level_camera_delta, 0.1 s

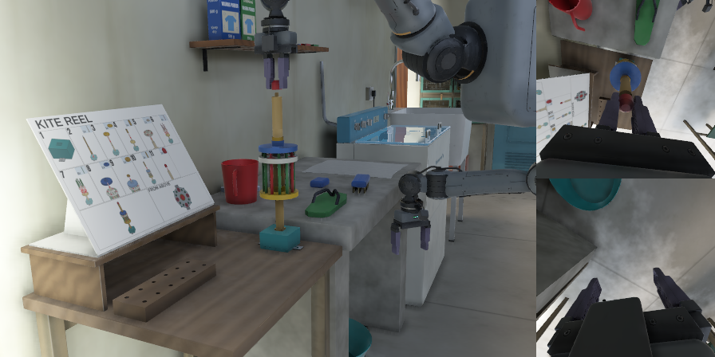R 432 549 1493, 0 100 0, 95 0 31, 94. L 21 26 1255, 0 100 0, 90 0 -44, 25. Base. Camera 1147, -1 21 98, 100 3 0

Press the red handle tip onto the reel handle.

R500500501 L500500500500500500475 B500500500
